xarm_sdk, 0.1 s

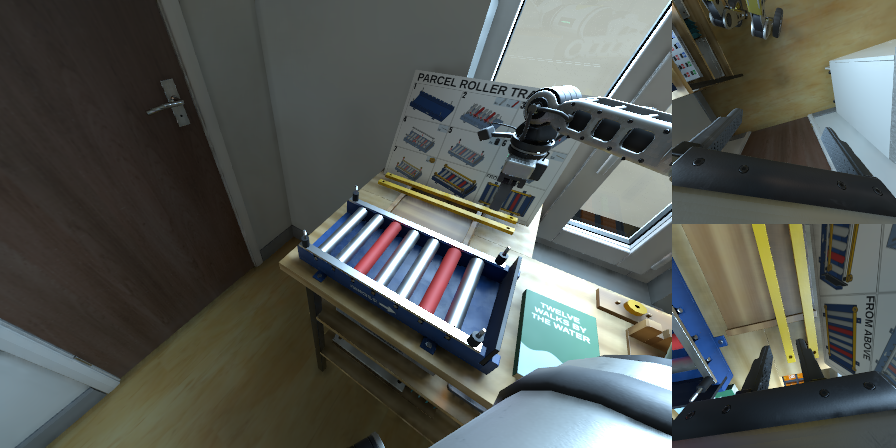R 391 -558 89, 0 1 -100, 52 -86 -1, 34. L 360 329 340, 0 0 -100, 0 100 0, 110. Base. Head -23 44. Camera 116 -32 449, 67 -28 -69, -39 -92 0
right.set_servo_cartesian([391.5, -558.3, 89.3, -179.6, 0.0, 31.2])
right.set_gripper_position(261)
left.set_servo_cartesian([359.8, 329.1, 340.0, -179.9, 0.0, -179.9])
left.set_gripper_position(850)
base.move(0.0, 0.0, 0.0)
head.move(-22.9, 43.5)

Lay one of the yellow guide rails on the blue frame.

right.set_servo_cartesian([392.0, -559.6, 83.3, -179.8, -0.1, 31.2])
